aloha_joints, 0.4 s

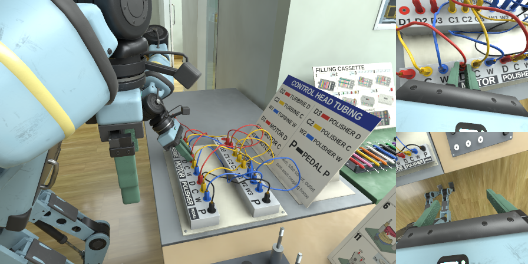R joints 159 85 -96 131 -62 114 -128, 299 -381 311, 0 0 -100, 0 -100 0, 110. L joints 125 14 -121 122 42 -66 107, 456 5 59, 56 -19 -81, -32 -95 0, 14. Torso joints 411. Base. Camera 326 -694 525, 20 86 -47, 98 -22 1
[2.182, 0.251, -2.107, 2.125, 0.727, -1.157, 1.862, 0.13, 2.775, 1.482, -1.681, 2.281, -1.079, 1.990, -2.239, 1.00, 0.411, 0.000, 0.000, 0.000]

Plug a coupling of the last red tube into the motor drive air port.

[2.182, 0.251, -2.107, 2.126, 0.726, -1.157, 1.862, 0.27, 2.774, 1.483, -1.681, 2.281, -1.079, 1.990, -2.239, 1.00, 0.411, 0.000, 0.000, 0.000]
